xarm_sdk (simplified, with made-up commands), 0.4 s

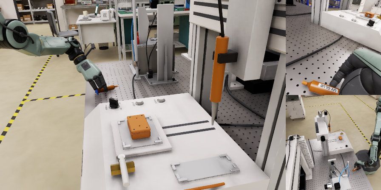R 535 450 24, 38 11 -92, 28 -96 0, 8, tips 19 36 148, 21 75 149, 8 53 80, -13 49 71. Camera 526 -615 472, 17 89 -43, 98 -21 -3
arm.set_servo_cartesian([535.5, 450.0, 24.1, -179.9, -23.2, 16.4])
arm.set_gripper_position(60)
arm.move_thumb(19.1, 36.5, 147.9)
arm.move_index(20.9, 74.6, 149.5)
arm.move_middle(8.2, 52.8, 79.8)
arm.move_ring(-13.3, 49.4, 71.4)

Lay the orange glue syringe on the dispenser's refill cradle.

arm.set_servo_cartesian([535.3, 449.7, 52.3, -179.9, -23.3, 16.4])
arm.set_gripper_position(0)
arm.move_thumb(21.1, 47.3, 145.2)
arm.move_index(22.1, 64.0, 146.5)
arm.move_middle(8.2, 53.8, 76.1)
arm.move_ring(-13.3, 50.4, 68.4)
